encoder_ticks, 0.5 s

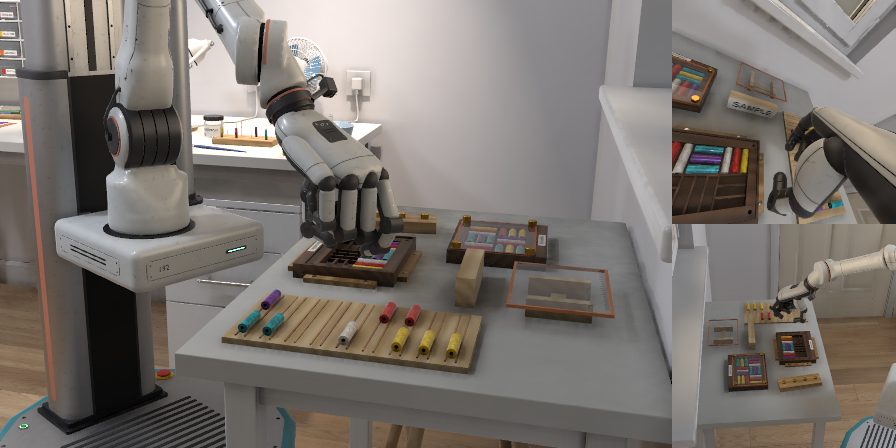R joints 11 7 114 14 29 -38, 637 -58 54, 0 2 -100, 100 4 0, 26, tips 23 34 155, 23 100 156, 9 62 105, -14 59 91, -31 55 83. Torso joints 313. Base. Camera 1339 -787 377, -68 68 -27, 71 71 1
2177,2125,3343,2213,2377,1618,26,23,34,155,23,100,156,9,62,105,-14,59,91,-31,55,83,313,0,0,2048

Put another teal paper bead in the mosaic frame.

2186,2155,3304,1853,2364,2142,26,23,34,155,23,100,156,9,62,105,-14,57,94,-30,55,85,313,0,0,2048
